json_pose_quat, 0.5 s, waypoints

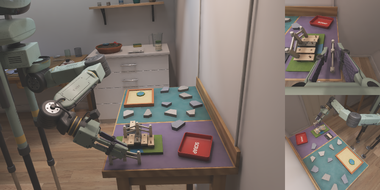R 586 -546 65, 82 -15 -55, -18 -98 0, 24. Base. Camera 594 -1176 517, 11 91 -40, 99 -15 -7
{"arm": {"position": [0.586, -0.546, 0.065], "rotation": [0.045, 0.877, -0.080, 0.471], "gripper": 0.024}, "base": [0.000, 0.000, 0.000]}

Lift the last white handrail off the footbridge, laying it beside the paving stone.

{"arm": {"position": [0.611, -0.480, 0.118], "rotation": [0.044, 0.877, -0.079, 0.471]}}
